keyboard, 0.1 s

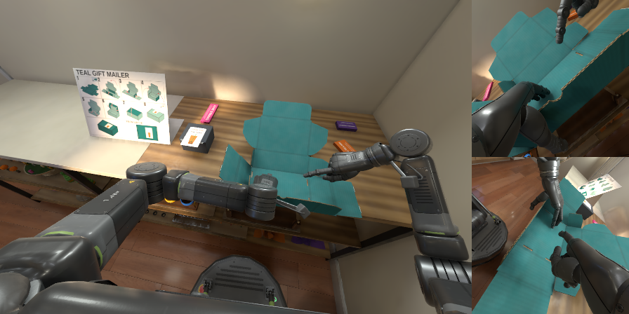R 331 494 292, 3 100 -1, -97 3 25, 0, tips 26 83 88, 27 143 97, 5 32 73, -8 28 68, -16 31 92. L 110 553 267, 1 100 5, -34 5 -94, 96, tips 16 8 123, 21 -106 124, 4 -106 125, -12 -107 122, -28 -104 102. Base. Head 6 48. Camera 1366, 0 77 63, 100 1 0

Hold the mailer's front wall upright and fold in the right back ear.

R> d6 f1 w1 middle 0 1 -1 ring 0 1 -1 little 0 0 -2
